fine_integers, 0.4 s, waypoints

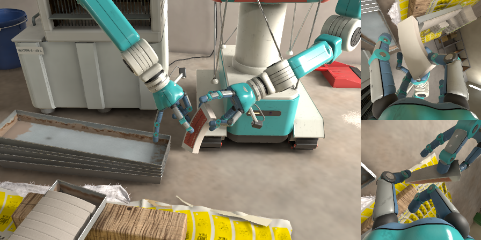R 457 -251 277, 10 56 -82, 97 12 20, 56, tips 0 -35 123, -17 0 79, 0 35 124, -97 0 108. L 459 -200 306, 31 -87 -37, 84 44 -33, 43, tips 0 28 122, 75 0 122, 0 -29 122, -76 0 122. Camera 1181 -248 767, -83 -3 -55, -3 100 0
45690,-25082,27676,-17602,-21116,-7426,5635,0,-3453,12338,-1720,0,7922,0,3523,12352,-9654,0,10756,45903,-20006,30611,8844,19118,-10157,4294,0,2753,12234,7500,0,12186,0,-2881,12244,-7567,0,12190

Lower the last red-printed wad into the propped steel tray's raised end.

43243,-25719,28975,-21637,-17665,-5608,5603,0,-3429,12333,-1716,0,7913,0,3587,12352,-9692,0,10719,45859,-19994,30633,3016,22207,-13533,2838,0,296,11081,7560,0,12235,0,578,10385,-7610,0,12192
